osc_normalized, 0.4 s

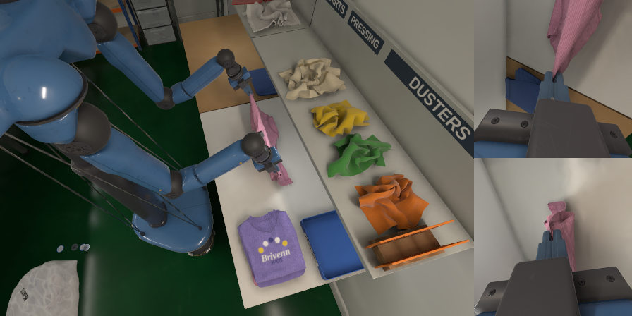R 569 -205 202, 43 0 -90, -90 -5 -43, 4. L 575 220 218, 45 0 -89, -89 -8 -45, 4. Base. Camera 348 -592 1002, 9 50 -86, 97 -23 -3

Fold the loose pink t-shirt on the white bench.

[0.003, -0.002, 0.029, 0.002, -0.019, -0.001, 1.00, 0.003, -0.002, 0.036, 0.004, -0.025, 0.006, 0.89, 0.000, 0.000, 0.000]
